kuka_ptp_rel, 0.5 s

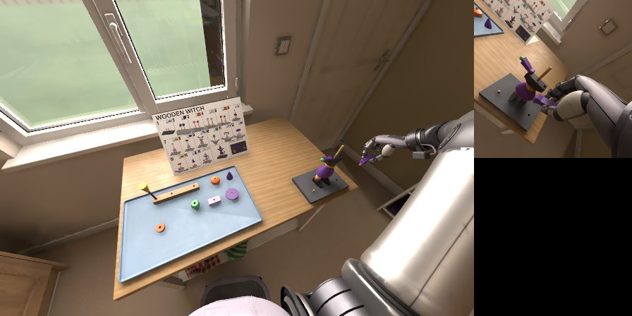R joints 143 34 -50 70 52 -67 -93, 431 -516 243, -3 13 -99, 96 27 0, 8, tips 12 28 104, 20 48 106, 5 50 105, -8 36 47. Torso joints 768. Base. Head -7 49. Camera 128 -14 658, 66 -8 -75, -13 -99 0

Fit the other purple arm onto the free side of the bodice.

PTP_REL {A1 -9.87, A2 0.39, A3 8.35, A4 -9.87, A5 0.77, A6 1.77, A7 6.48}
GRIP(0.0)
